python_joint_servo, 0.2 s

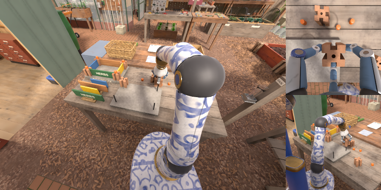R joints -8 14 -9 100 -5 48 140, 563 -17 165, 31 -10 -95, -71 -69 -16, 52, tips 0 -38 146, 33 21 146, -22 13 145. Torso joints 483. Base. Camera 17 146 642, 64 -4 -77, -7 -100 0
arm.servo_j([-0.148, 0.240, -0.155, 1.752, -0.081, 0.836, 2.446])
arm.gripper.move(0.052)
arm.move_thumb(0.000, -0.038, 0.146)
arm.move_index(0.033, 0.021, 0.146)
arm.move_middle(-0.022, 0.013, 0.145)
torso.move(0.483)
base.move(0.000, 0.000, 0.000)

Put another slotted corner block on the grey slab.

arm.servo_j([-0.149, 0.241, -0.155, 1.752, -0.081, 0.835, 2.447])
arm.gripper.move(0.037)
arm.move_thumb(0.001, -0.016, 0.138)
arm.move_index(0.011, -0.007, 0.133)
arm.move_middle(-0.019, 0.012, 0.145)
